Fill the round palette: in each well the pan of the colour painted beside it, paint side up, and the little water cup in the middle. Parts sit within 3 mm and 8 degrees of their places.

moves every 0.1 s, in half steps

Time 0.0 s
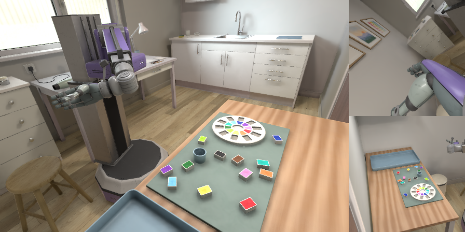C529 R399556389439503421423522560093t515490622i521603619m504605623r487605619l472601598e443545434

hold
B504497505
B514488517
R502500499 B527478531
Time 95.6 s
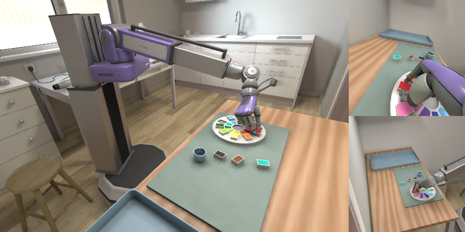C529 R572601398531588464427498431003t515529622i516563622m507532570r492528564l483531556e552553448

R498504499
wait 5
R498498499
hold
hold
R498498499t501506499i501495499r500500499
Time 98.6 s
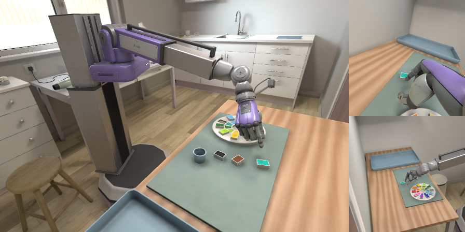C529 R565595372541589480457500410017t515523622i515572623m506536586r492531578l482532570e534547424

R476524417500466500500
R483524440500476500500
R490514466500486500500
R495506486
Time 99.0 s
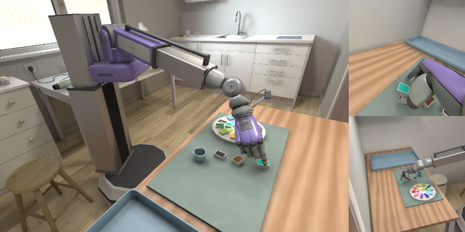C529 R562600359543590489474500403017t515523622i515572623m506536587r492531578l482532570e527551410

hold
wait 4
R499498502
hold
hold
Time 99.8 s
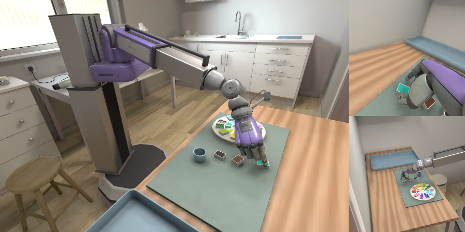C529 R562600359543589489475500403017t515523622i515572623m506536587r492531578l482532570e526551410

hold
R499510502500498500500
R499520502
R499522502
R498516499t500501500i500498500
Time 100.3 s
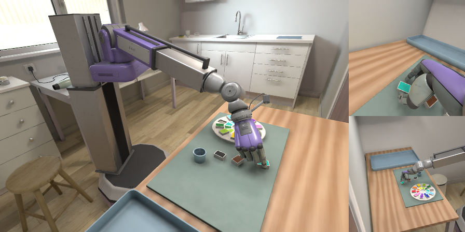C529 R562603359543590489476500403017t515523622i515572623m506536587r492531578l482532570e526554410

R498508499t500505500i500494500
R498504499t500508500
R499500502t500510500i500494499
Rt500504500i501495499
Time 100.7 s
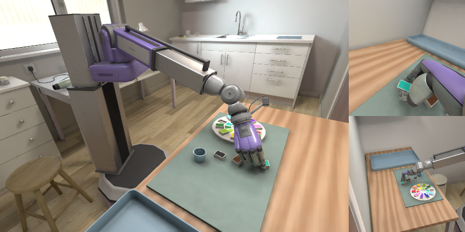C529 R562605359543590489476500403007t515529622i515566623m506536587r492531578l482532570e526555409

Rt500499500i500499500
Rt501503498i501495499m500500499r500500498l500500499
R498496499t501509497i501491499m500498496r500499496l501499497
R498492501t501512496i501489498l502499496
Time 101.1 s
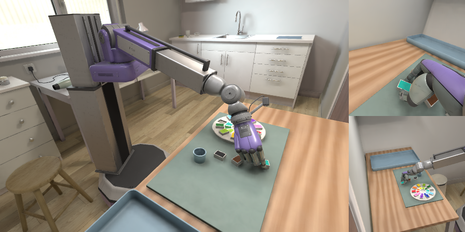C529 R562605359543590489476500403006t515529622i516565622m506536585r492531577l482532569e526555409

R498482501m500498496r500499496l502499496
R499470504t501512497i502488498m500498496r500499496l502499496
R496454514500502500500m500498496r500499496l501499496
R493446525500506500500t501513496m500499496r500499496l501499496
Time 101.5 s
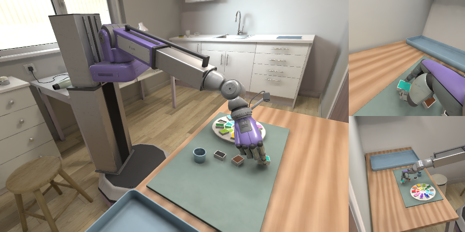C529 R562600360543590489475500403004t515529622i516563622m507533580r492530573l484531563e526551411

R494460521m500499496r500499496l501499496
R496482509m500499496r500499496
Rm500499496r500499496l500500498
Rt502513496m500499496r500499496
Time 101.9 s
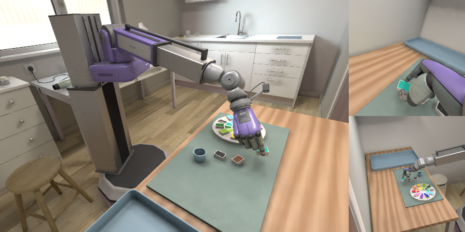C529 R561595362543590488473500404003t515530622i516563622m507532576r492529569l484530560e526547413

R500498500
R498494508501502498500m500500497r500500497l500501499
R494488523501506498500
R487486548500512500500
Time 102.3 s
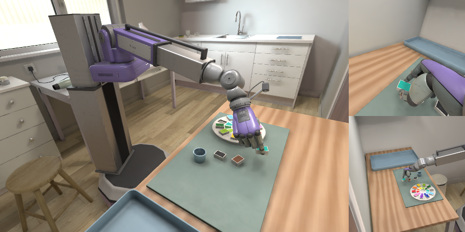C529 R561594364543589488471501404003t515529622i516563622m507531572r492528566l483530557e525546415

R479486579500518500500m500501498r500500497l500501500
R473490601500524500500
R470494612500526500500
R470498614502528501500
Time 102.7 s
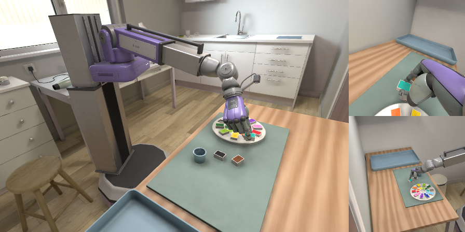C529 R556592382541589481458500409003t515529622i516563622m507532570r492528564l483531557e524544433

R469498616502528501500
R471502616502530501500
R472506615502528501500
R472516615504528501500
